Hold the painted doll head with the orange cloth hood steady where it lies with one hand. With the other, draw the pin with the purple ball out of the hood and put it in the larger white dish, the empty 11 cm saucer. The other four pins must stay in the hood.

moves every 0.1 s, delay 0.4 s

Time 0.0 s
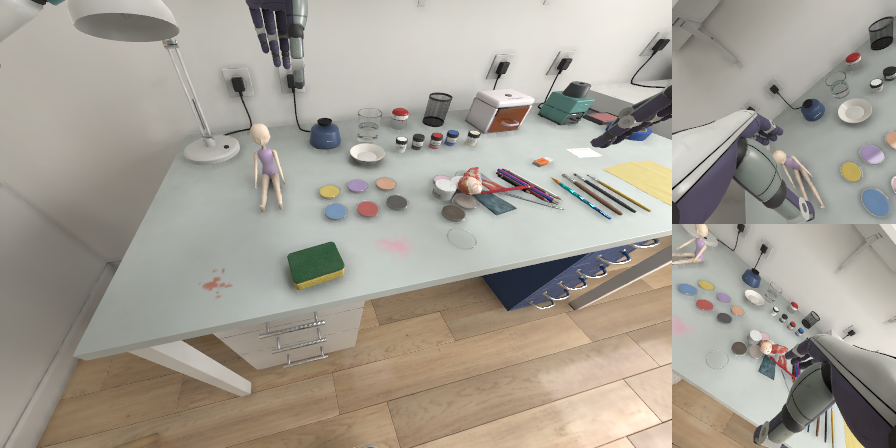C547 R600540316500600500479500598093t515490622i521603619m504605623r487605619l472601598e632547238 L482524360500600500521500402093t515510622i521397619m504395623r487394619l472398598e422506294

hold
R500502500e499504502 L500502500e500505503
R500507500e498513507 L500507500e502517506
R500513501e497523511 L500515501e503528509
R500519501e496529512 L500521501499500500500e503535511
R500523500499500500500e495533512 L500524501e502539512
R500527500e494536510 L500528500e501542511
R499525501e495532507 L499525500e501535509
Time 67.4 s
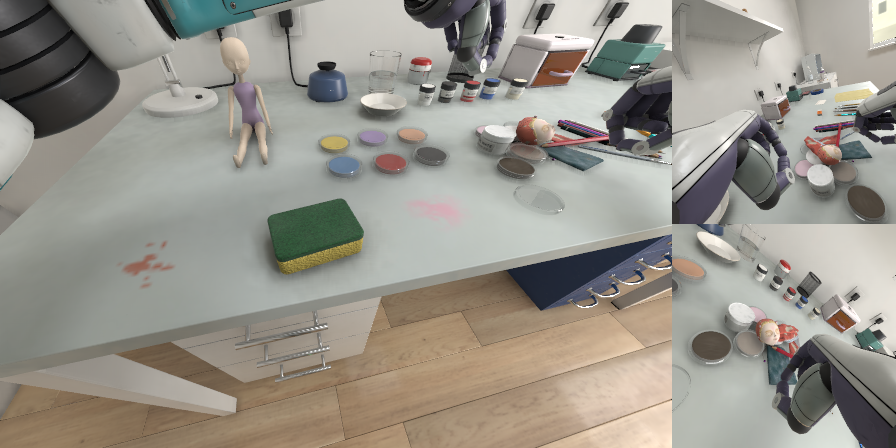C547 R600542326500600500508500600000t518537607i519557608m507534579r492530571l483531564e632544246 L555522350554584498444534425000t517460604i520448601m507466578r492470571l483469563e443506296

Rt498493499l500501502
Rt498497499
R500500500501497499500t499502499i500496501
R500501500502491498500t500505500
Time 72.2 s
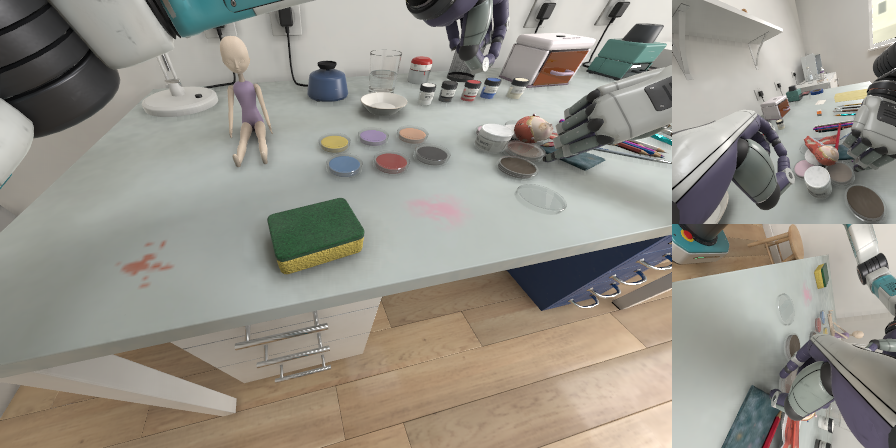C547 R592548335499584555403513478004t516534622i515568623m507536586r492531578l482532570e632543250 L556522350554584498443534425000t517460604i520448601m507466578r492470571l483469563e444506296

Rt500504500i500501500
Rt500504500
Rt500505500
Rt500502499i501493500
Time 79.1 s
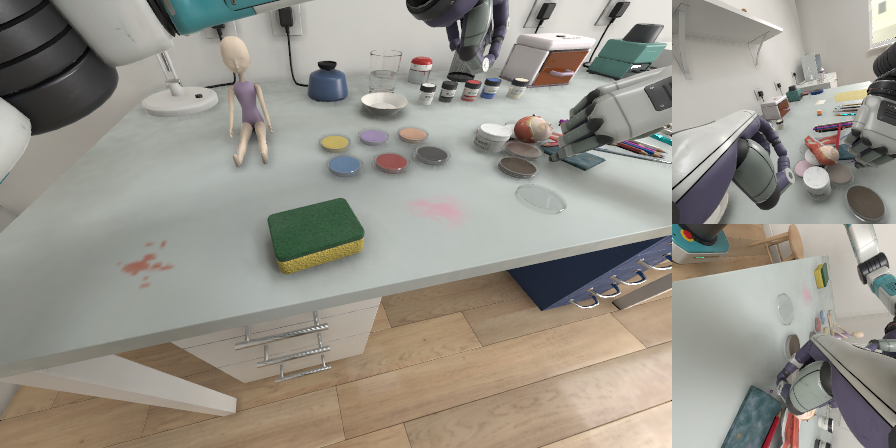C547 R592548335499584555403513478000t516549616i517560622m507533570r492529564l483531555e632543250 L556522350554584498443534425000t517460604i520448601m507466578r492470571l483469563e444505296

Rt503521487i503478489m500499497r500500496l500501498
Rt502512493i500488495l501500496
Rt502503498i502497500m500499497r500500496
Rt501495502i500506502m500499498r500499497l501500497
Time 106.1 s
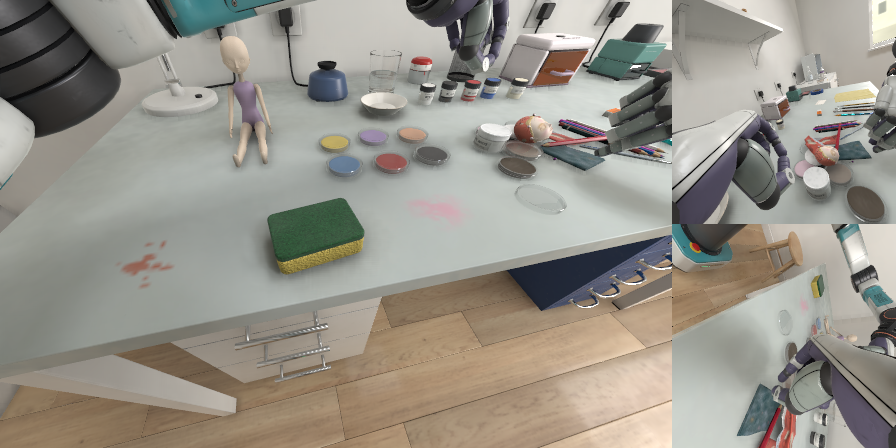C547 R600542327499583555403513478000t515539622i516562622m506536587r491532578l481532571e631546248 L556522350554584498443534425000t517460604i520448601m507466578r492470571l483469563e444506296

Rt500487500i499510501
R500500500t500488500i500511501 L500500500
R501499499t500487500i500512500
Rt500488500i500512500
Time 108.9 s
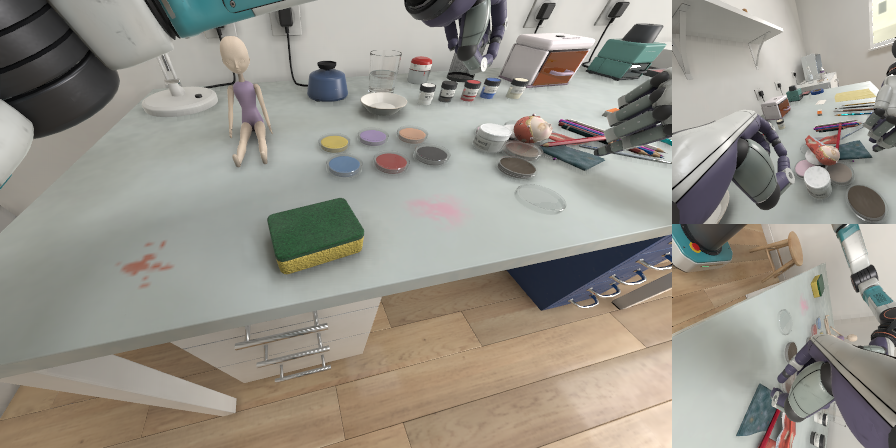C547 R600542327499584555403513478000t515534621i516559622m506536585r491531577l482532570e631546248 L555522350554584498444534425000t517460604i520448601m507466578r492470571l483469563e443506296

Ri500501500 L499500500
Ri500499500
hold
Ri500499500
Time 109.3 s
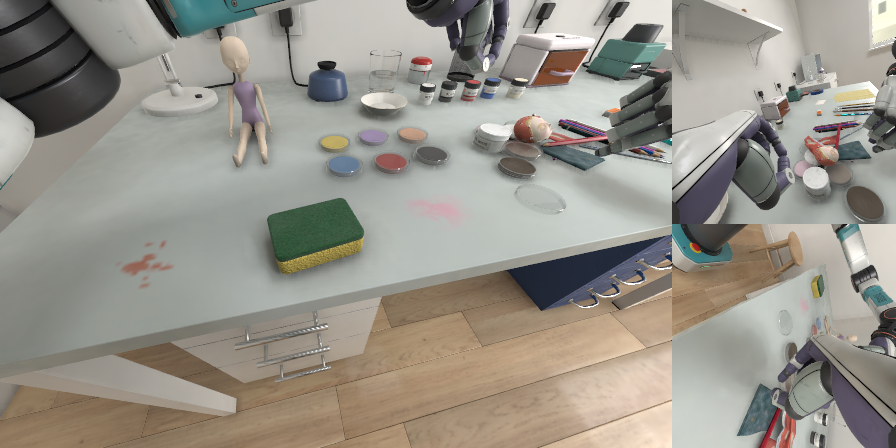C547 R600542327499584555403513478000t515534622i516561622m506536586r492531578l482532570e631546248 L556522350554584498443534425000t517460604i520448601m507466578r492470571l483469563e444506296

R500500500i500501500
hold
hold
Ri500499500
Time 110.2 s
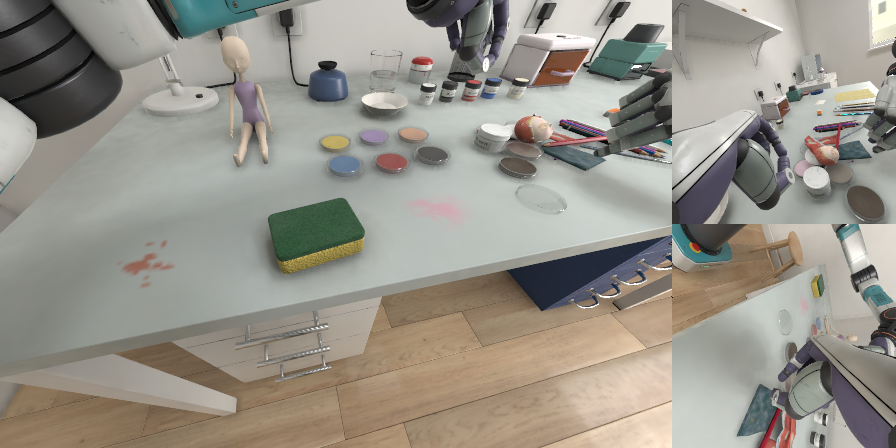C547 R600542327499584555403513478000t515534622i516561622m506536587r492531578l482533570e631546248 L556522350554584498443534425000t517460604i520448601m507466578r492470571l483469563e444506296

Ri500499500
Ri500500501
hold
hold
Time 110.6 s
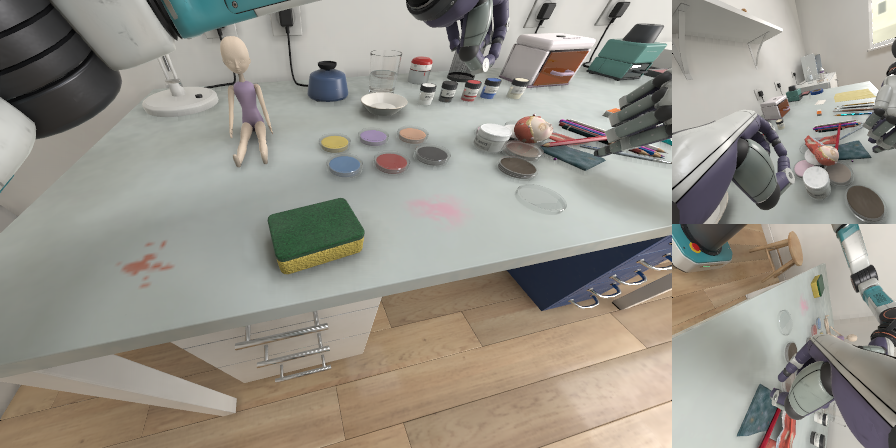C547 R600542327499584555403513478000t515534622i516561622m506536587r492531578l482533570e631546248 L556522350554584498443534425000t517460604i520448601m507466578r492470571l483469563e444506296

hold
L500499499
R500500500
R500500500
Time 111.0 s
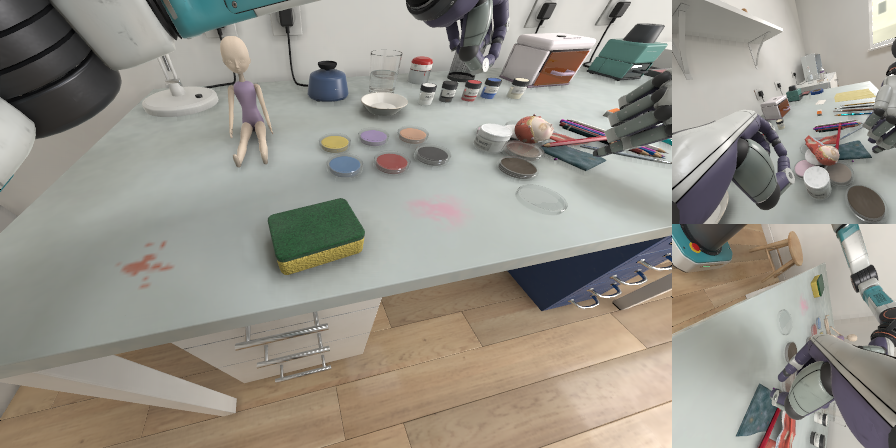C547 R600542327499584555403513478000t515534622i516562622m506536587r492531578l482533570e631546248 L556522350554584498443534425000t517460604i520448601m507466578r492470571l483469563e444506296

hold
R499499500
hold
L500499499
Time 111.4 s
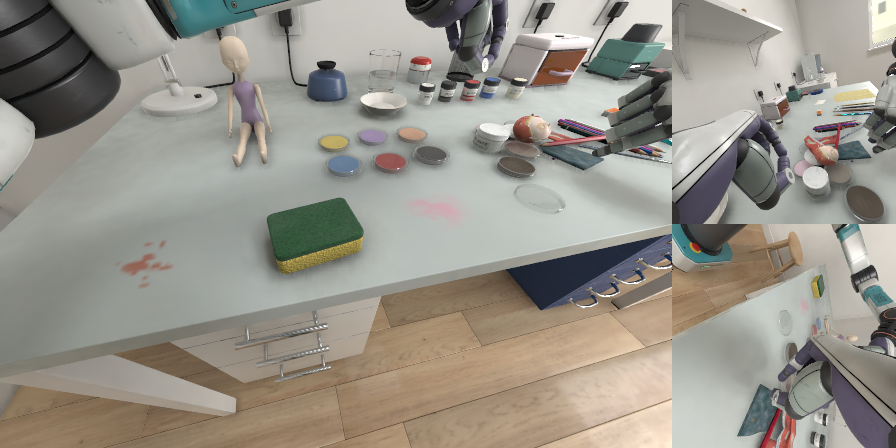C547 R600542327499584555403513478000t515534622i516562622m506536587r492531578l482533570e631546248 L555522350554584498444534425000t517460604i520448601m507466578r492470571l483469563e444506296

Le500496499
R501499499 L501499499
hold
R500500500t500503500i500498500
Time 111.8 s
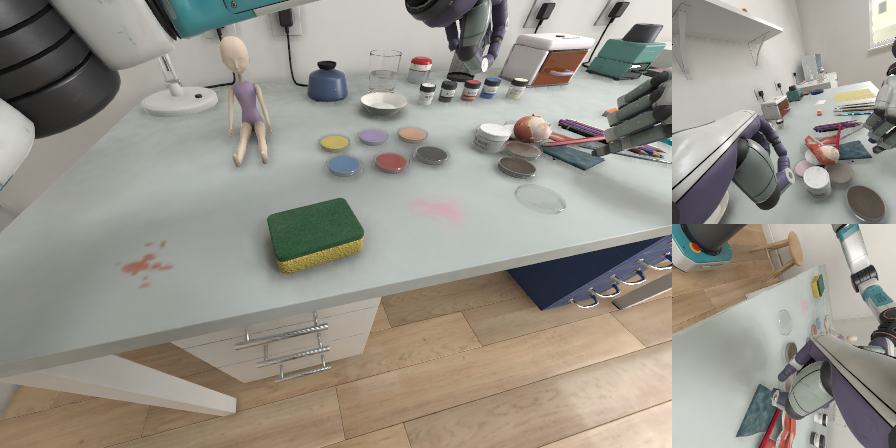C547 R600542327499584555403513478000t515534622i516562622m506536587r492531578l482533570e631546248 L555522350554584498444534425000t517460604i520448601m507466578r492470571l483469563e444506296

R497501502t500506499i500495499
R493502505
R490503508t500505500i501495499
R488504509t500504500i501496499
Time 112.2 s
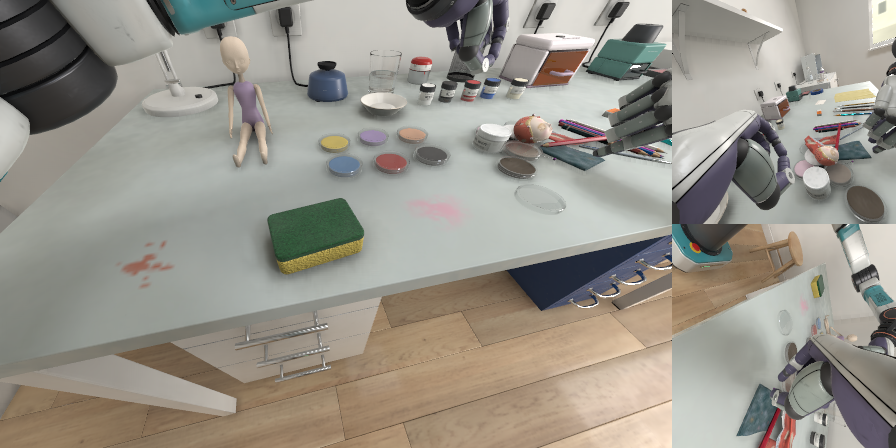C547 R600542327499584555403513478000t515534622i516562622m506536587r492531578l482533570e631546248 L556522350554584498443534425000t517460604i520448601m507466578r492470571l483469563e444505296

R488506510t500504500i501496499 L499499500
R490507510t500501499i500499500 L500500500
R493507508t500505498i500497499m500499497r500500497l501499498
R496508505i500496499m500498496r500499496l501499497
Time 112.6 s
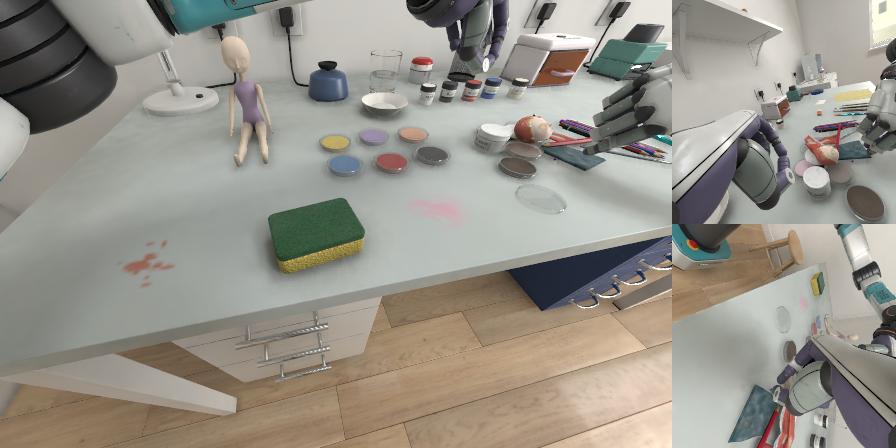C547 R597543330499584555403513478000t515539622i517556621m506536587r492531578l482533570e632545249 L556522350554584498443534425000t517460604i520448601m507466578r492470571l483469563e444505296

R498507503m500498496r500499496l501499496
R499505502m500498496r500499496l501499496
Rt500506498m500498496r500499496
R499500500i501497499m500498496r500499496l501500498
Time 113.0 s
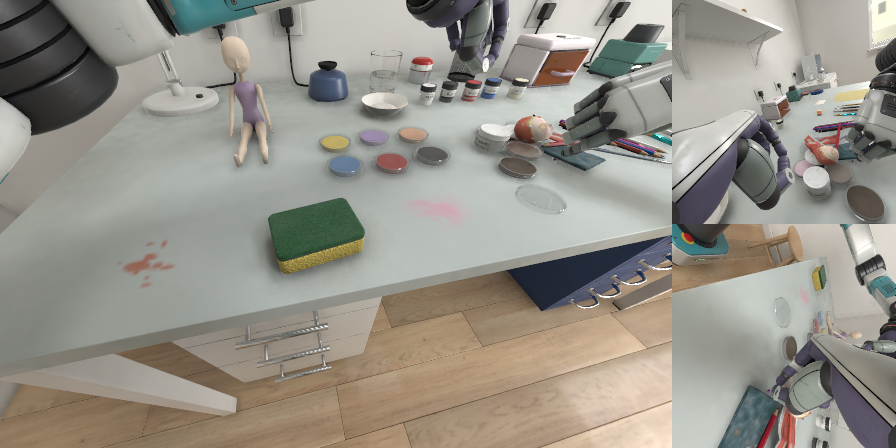C547 R593546334499584555403513478000t516540622i517553620m506537586r492531577l482532570e632543250 L556522350554584498443534425000t517460604i520448601m507466578r492470571l483469563e444505296

Rm501498496
Rm501499496r500500497l501500499 L500499500
R500500499i500497499
R501503499m500499497
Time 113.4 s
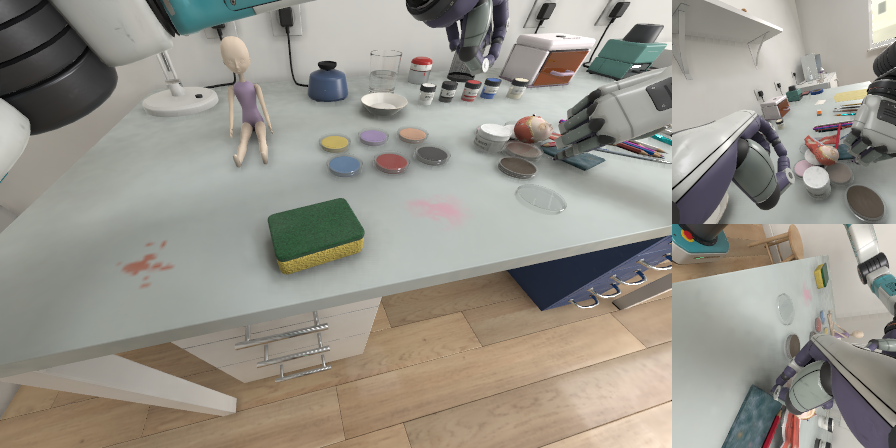C547 R593548335499584555403513478000t516540622i517552620m506535583r492530573l482531565e632543250 L556522350554584498443534425000t517460604i520448601m507466578r492470571l483469563e444505296

R501505499
R501504499
R502502500
R503500501
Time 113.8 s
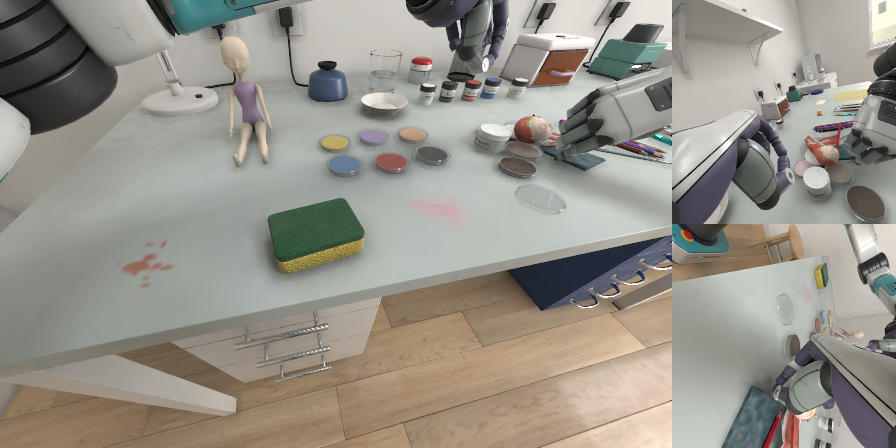C547 R593549335499584555403513478000t516541622i517552620m507535580r492530571l483531563e632543250 L556522350554584498443534425000t517460604i520448601m507466578r492470571l483469563e444505296

R504500502t500506498i501496498
R504500502i500496499 L499500500
R504500503 L499499500
R503500503
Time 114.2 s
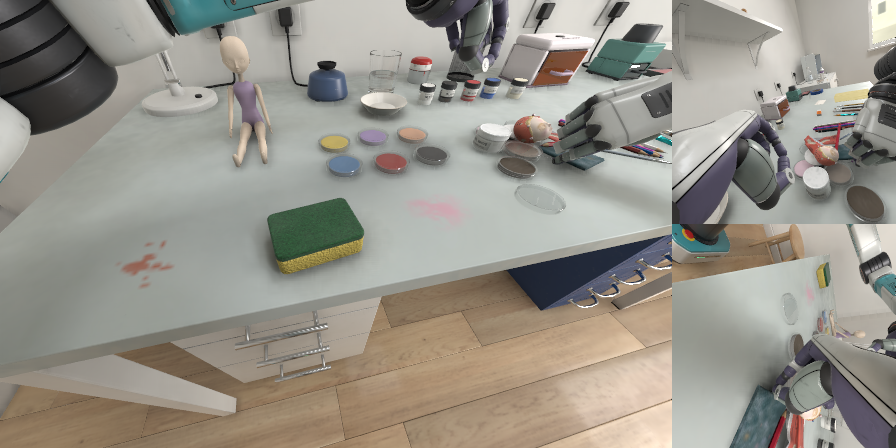C547 R593550335499583555403513478000t515541622i517553620m506535580r492530571l483531563e631544250 L556522350554584498443534425000t517460604i520448601m507466578r492470571l483469563e444505296

R502500502
R501498500 L500500500
R500496499
R499494498 L501499499
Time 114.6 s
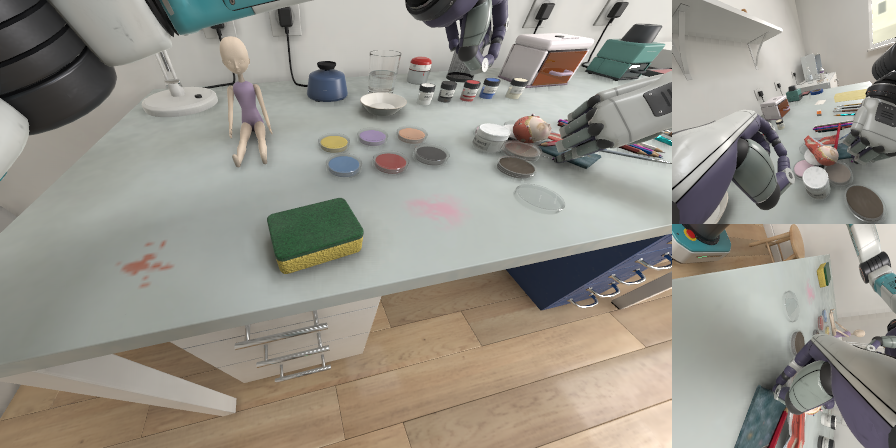C547 R595550336498584555403513478000t515541622i517553620m506535580r492530571l483531563e632544250 L555522350554584498444534425000t517460604i520448601m507466578r492470571l483469563e443505296

R499494497
R499496498
hold
Ri501496499m500499498r500500498
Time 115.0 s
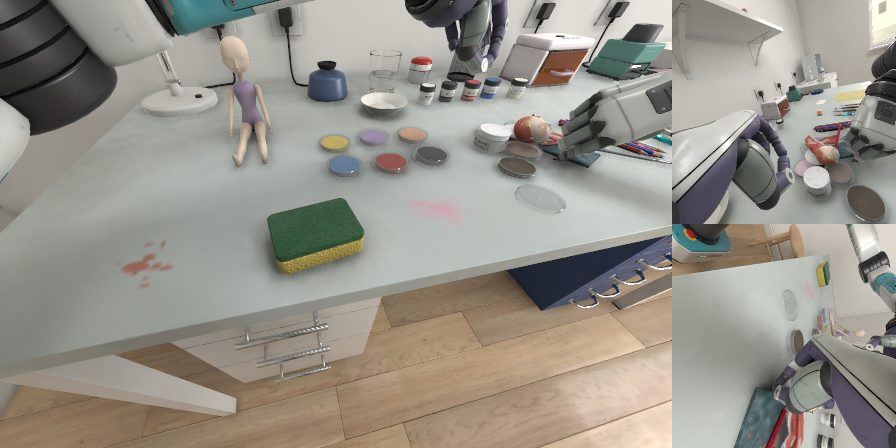C547 R595549336499584555403513478000t515541622i517552620m506535580r492530571l483531563e632543250 L556522350554584498443534425000t517460604i520448601m507466578r492470571l483469563e443506296

R500499500t501507498i501495499m500499497l501500499
R500499501500499500500t500505499i500497499l501500500
R498499503500495499500t500506498i500497499m500499498
R496499505499491497500t500506498m500499499
R495499506498489496500r499500499
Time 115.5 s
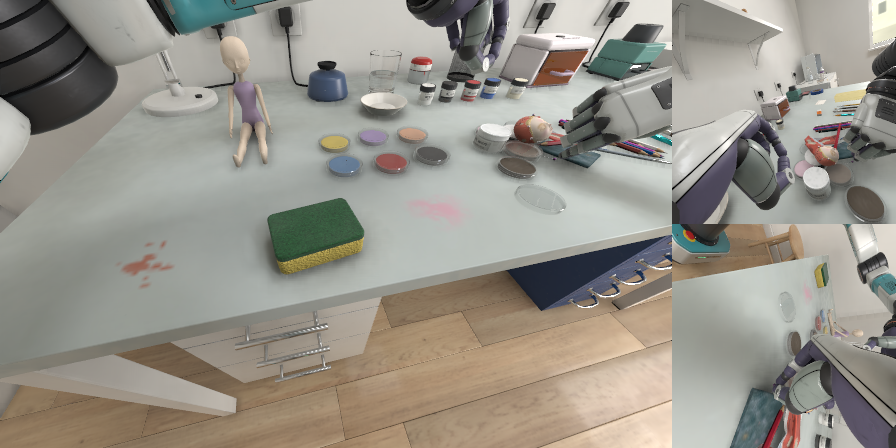C547 R595548336499584555403513478000t515541622i517552620m506535580r492530571l483531563e632543250 L556522350554584498443534425000t517460604i520448601m507466578r492470571l483469563e444505296

R496500507498490497500i501497499m500499500 L499500500
R498501505499493498500 L500500500
R499503502500495499500
R499505501l501501501
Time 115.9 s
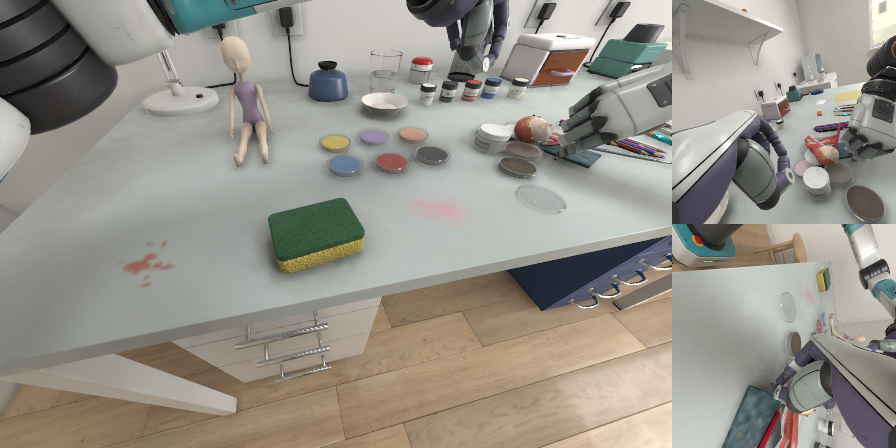C547 R594548337496584554405515471000t515541622i517552620m506534578r492530570l483531562e632539252 L556522350554584498443534425000t517460604i520448601m507466578r492470571l483469563e444505296

R499504500t500505498
R500502499
R501502498
R502502497r500500499l501500501
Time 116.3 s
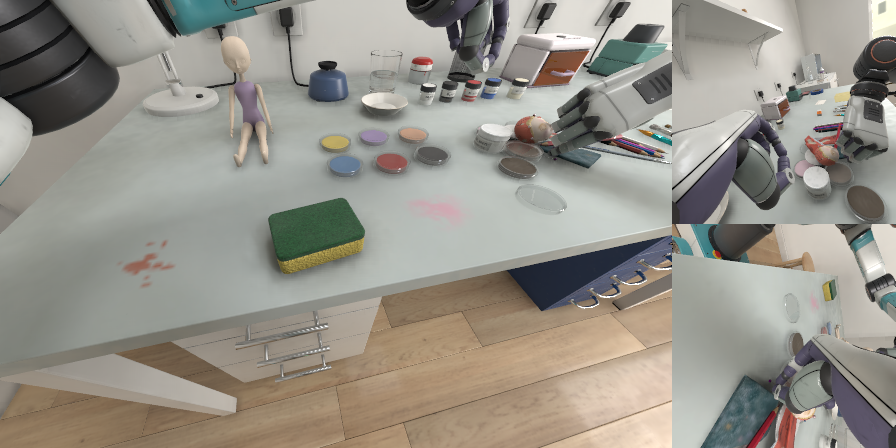C547 R593549339493585552410517460000t515541622i518552620m506534579r492529570l483531562e632533256 L556522350554584498443534425000t517460604i520448601m507466578r492470571l483469563e444506296

R502502496
R503501495500502500500
R503501494500504500500
R503501494500506500500i500499499
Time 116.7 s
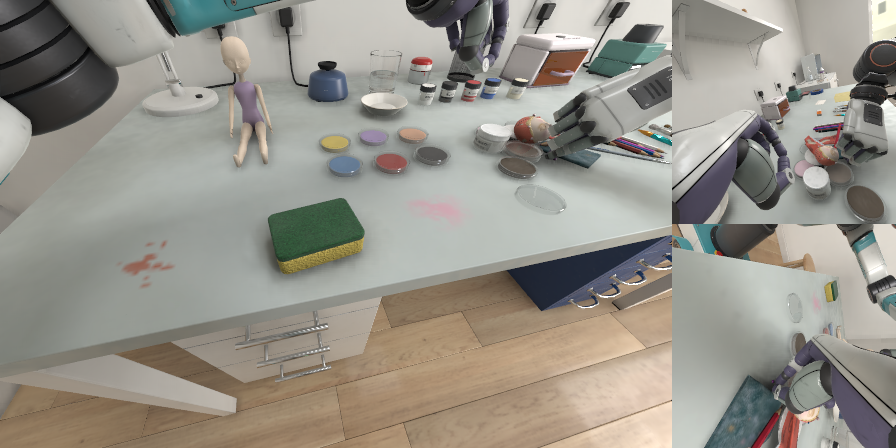C547 R593550339493585552410517459000t515541622i518552620m506534579r492530570l483531563e632534255 L556522350554584498443534425000t517460604i520448601m507466578r492470571l483469563e444506296

R503501494499507500500t500505498i500498499m501499499l501500500
R503501493499507500500i500498499m501499498r500500498e501507491
R503500494500506500500t501506498r500500497l501500499e501506491
R502500496m500499497e500506496
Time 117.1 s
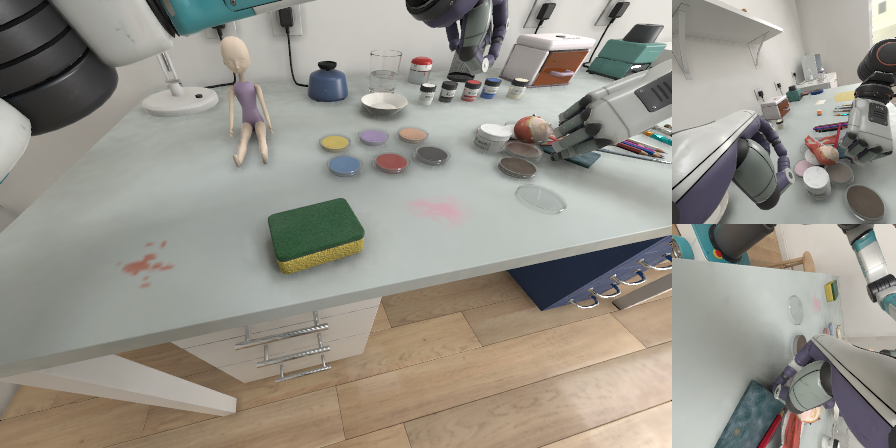C547 R594550337494585553409517462000t515542621i518550619m506534579r492530570l483531563e632537254 L556522350554584498443534425000t517460604i520448601m507466578r492470571l483469563e444506296

L501499499
R500500499t501508498i500496499
R500500500
Ri501496499
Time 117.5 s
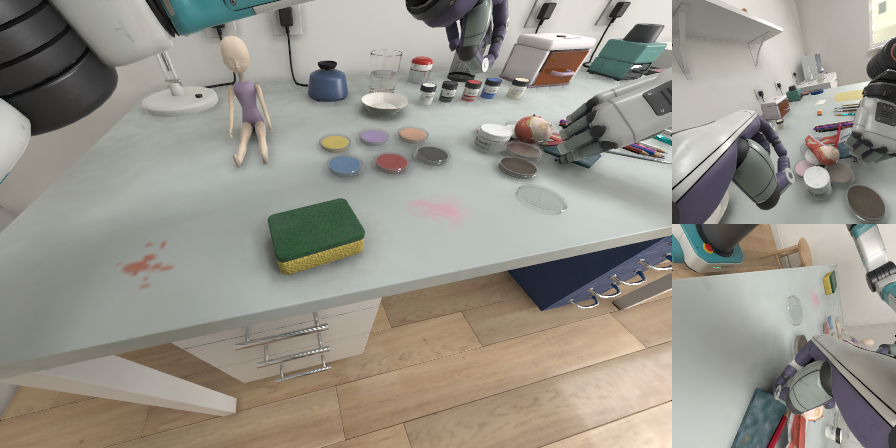C547 R595550335499585553406517471000t515541622i518550619m507534578r492530570l483531562e632540251 L556522350554584498443534425000t517460604i520448601m507466578r492470571l483469563e444506296

R500496499499498502500 L499500500
R502490496498495505500t501506499i500499500m500500501r500500501l501500503
R505486492498492507500m500501504r499501504l500501505
R507487488498491507500i499500500m500501505r499501505l500501506
